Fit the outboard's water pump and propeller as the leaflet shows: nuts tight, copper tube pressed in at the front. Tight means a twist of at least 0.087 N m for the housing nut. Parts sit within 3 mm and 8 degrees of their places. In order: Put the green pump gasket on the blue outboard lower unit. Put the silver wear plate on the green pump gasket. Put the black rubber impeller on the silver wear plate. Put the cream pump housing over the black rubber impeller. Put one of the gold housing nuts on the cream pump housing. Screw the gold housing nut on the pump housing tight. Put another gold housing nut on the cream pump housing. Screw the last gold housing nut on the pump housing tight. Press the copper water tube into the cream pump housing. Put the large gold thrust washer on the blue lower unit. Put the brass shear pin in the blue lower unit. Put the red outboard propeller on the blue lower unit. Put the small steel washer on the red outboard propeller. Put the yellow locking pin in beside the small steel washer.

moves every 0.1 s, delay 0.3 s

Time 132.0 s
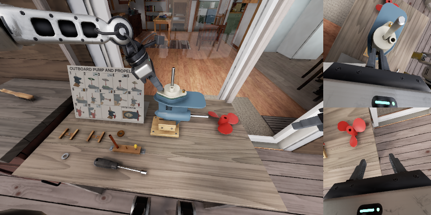C545 R613573303503594534600500492066e625543216 L495564342549587508516500401009e407508301 E505545

L500503500500521500507
L500503501
hold
L500500500501499502500
L499501501503495509500
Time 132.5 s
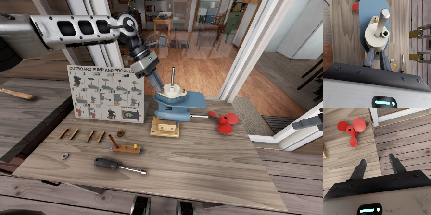C545 R613573302503594534600500492066e625543216 L495564341546587482466499406016e413515306 E505545

L498501500505492518500
L498501500505490522500
L498501500505489522500
L497501501506488522500
L497501500505486521500
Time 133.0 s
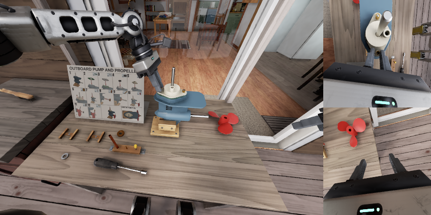C545 R613573302503594534600500492066e625543216 L495565341535593488471499404016e417510306 E505545

L498500499502476514500e524482496
L499500499500464505500
L500500499500458500500
L501500498500464500484
L501500499500499500500
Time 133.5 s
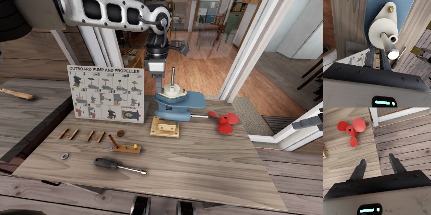C545 R613573302503594534600500492066e624543216 L493565341500600500501500400016e431499305 E505545

L500500501500536500500
L500500502500555500500e496509504
L500500502500558500500
L501500502500558500500
L501500501500550500510
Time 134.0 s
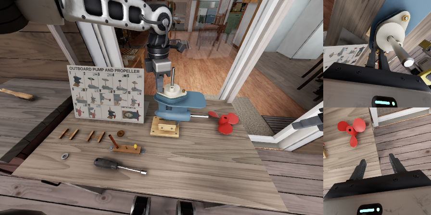C545 R613573302503594534600500492066e625543216 L493565341500600500520500402010e432498305 E505545

L501500500500510500506
L500500499500466500500e502492497
L500500498500446500500
L499500498500443499500
L500500498500442499500e503488494
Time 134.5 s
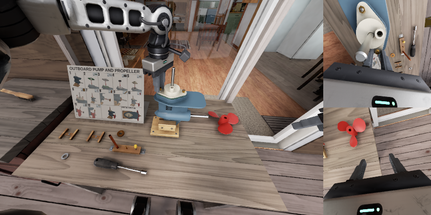C545 R613573302503594534600500492066e625543216 L494565342500600500445500417016e431503307 E505545

L500500499500450500484
L501499500500490500500
L500500501500533500500
L500500501500554500500
L500500502500558500500e497510504
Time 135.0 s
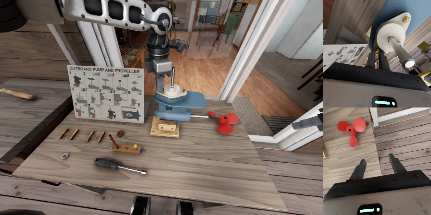C545 R613573302503594534600500492066e625543216 L493565341500600500540500409011e433497304 E505545

L501500502500558500500
L501499501500550500510
L501499500500510500506
L500500499500467500500
L499500498500446500500e503487495
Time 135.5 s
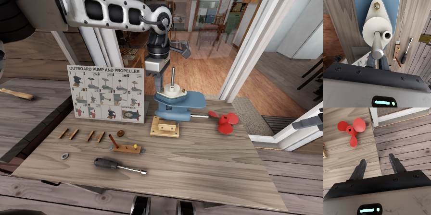C545 R613573302503594534600500492066e625543216 L493565342500600500457500410011e431502306 E505545

L499500498500442500500
L500500498500442500500
L501501498500446500500
L501500499500466500500
hold
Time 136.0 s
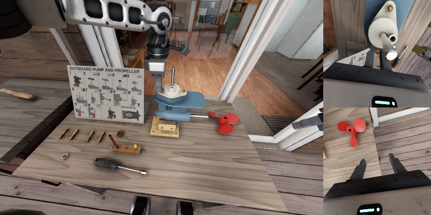C545 R613573303503594534600500492066e625543216 L493565341500600500503500400017e432499305 E505545

hold
hold
L499500501500524500484e498503501
L498500502500548500500
L499500502500557500500
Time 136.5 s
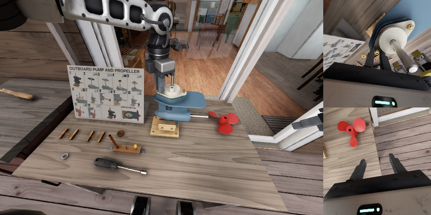C545 R613573302503594534600500492066e625543216 L494565341500600500552500415017e433497304 E505545

L500500502500557500500
L500500502500557500500e498509504
L500500502500550500510
L500500501500510500506
L500500498500467500500
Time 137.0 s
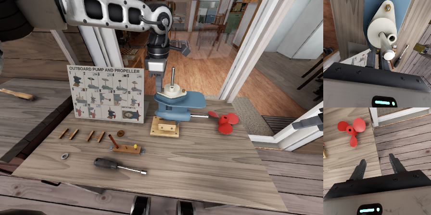C545 R613573302503594534600500492066e625543216 L493565342500600500477500403011e431501306 E505545

L500500497500447500500
L500500498500443500500e504487495
L500500498499442500500
L501500498500450500484
L500500500500490500500
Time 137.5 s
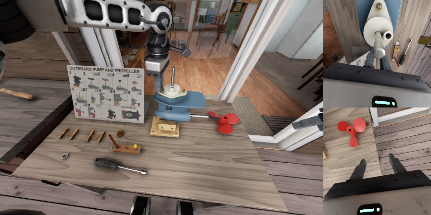C545 R613573302503594534600500492066e625543216 L493565341500600500481500402017e431501306 E505545

L500500501500533500500
L500500502500554500500e496510504
L500500502500558500500
L501500502500557500500
L501500501500549500510e498507503
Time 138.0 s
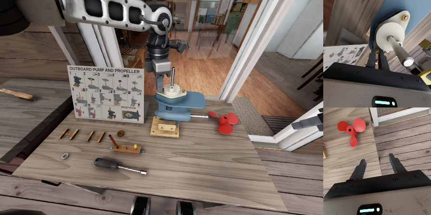C545 R613574302503594534600500492066e625543216 L493565341500600500520500402010e432499305 E505545

L501500500500510500507
L500500499500467500500
L499500498500446499500
L499500498500443499500e503487494
L500500498500443500500
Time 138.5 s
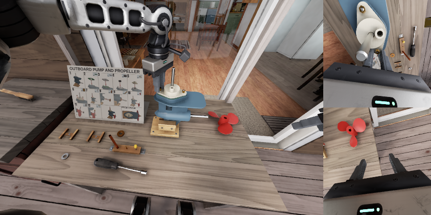C545 R613573303503594534600500492066e625543216 L494565342500600500445500417016e431503307 E505545

L501500498500450500484
L500500500500490500500
L500500501500533500500
L500500502500554500500
L500500502500557500500e497509504
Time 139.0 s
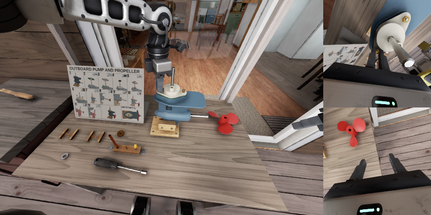C545 R613573302503594534600500492066e624543216 L493565341500600500540500409010e432497304 E505545

L501500502500557500500
L501500502500550500510
L500500500500510500507
L499500499500467500500
L500500498500446500500e503488495
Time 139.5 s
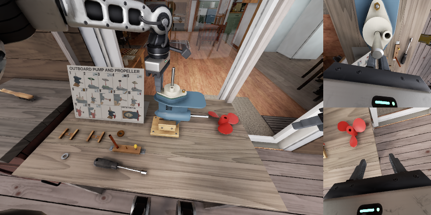C545 R613573303503594534600500492066e625543216 L493565342500600500457500410009e431502306 E505545

L500500498500443500500
L500500498500443500500
L500500498500450500484
L500500500500490500500
L500500501500533500500e498505502
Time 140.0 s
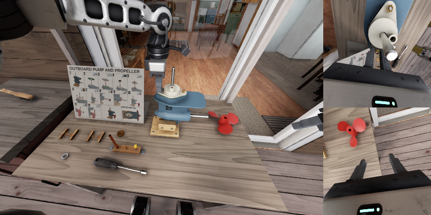C545 R613573302503594534600500492066e625543216 L493565341500600500503500400016e432499305 E505545

L500500502500553500500
L500500502500557500500
L501500502500558500500
L501500502500550500510
L501500500500510500507e501499500
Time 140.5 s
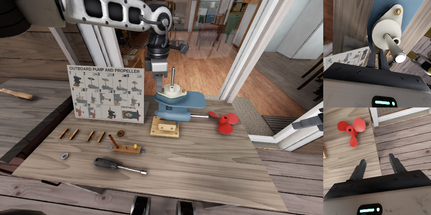C545 R613573302503594534600500492066e625543216 L493565341500600500499500400009e432500306 E505545

L500500499500467500500
L500500498500446500500
L499500498500442500500
L500500498500443500500e504487494
L501499498500447499500
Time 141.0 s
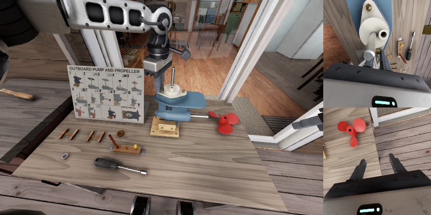C545 R613573302503594534600500492066e625543216 L494565342500600500452500412016e431502306 E505545

L500500498500466500500
L500500499500487500500
L500500500
hold
L500500501500505500484
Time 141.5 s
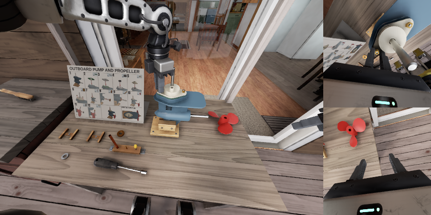C545 R613573302503594534600500492066e625543216 L494565341500600500550500414016e433497304 E505545

L499500501500525500500
L499500502500546500500
L499500502500555501500e498509504
L500500502500557500500
L500500502500558500500
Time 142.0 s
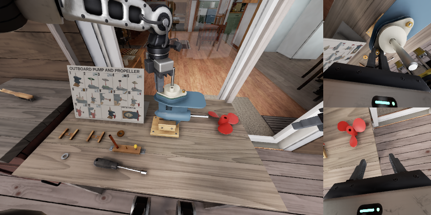C545 R613573302503594534600500492066e625543216 L493565341500600500538500408010e432498305 E505545

L500500502500550500510
L500500501500509500507
L500500499500467500500e502492497
L500500498500447500500
L500500497500443500500
